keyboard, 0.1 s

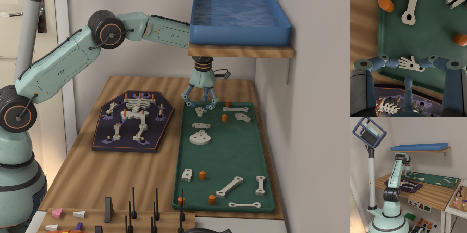R 101 716 1825, 0 99 14, -31 13 -94, 46, tips 0 -31 132, 27 16 133, -27 15 133. Base. Camera 745, 0 38 92, 100 -1 0

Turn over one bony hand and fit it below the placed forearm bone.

> w1 k2 e1 x1
